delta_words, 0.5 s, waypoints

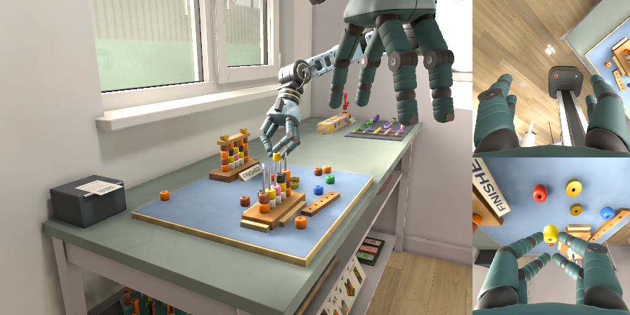R 91 226 896, -30 83 -47, 85 0 -53, 18, tips 19 -17 131, 19 17 131, -19 9 128, -19 -9 129. L 153 48 387, 0 100 0, -23 0 97, 112, tips 19 66 131, 19 -66 131, -19 -66 131, -19 66 131. Base. Camera 337, -1 26 97, 100 4 0

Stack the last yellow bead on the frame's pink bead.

R left 18 up 64 near 135 tipaway 0 close 14t500505499i500492497m500500500r500501500 L right 0 tipaway 0
